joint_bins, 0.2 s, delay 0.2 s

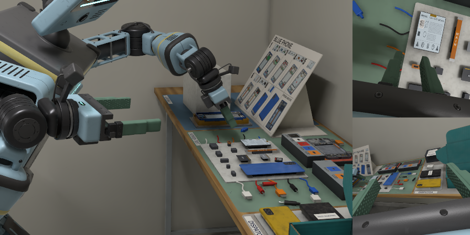R joints 15 48 68 138 -73 63 -5, 373 -396 297, 85 52 -7, 52 -85 -8, 110. L joints 135 57 -105 111 -112 73 71, 585 311 75, 47 11 -88, 22 -98 0, 30. Torso joints 337. Base. Camera 471 -1390 585, -3 96 -28, 100 3 1

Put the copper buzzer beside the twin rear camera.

128 128 128 128 128 128 128 255 126 127 127 128 126 127 130 70 128 128 128 128
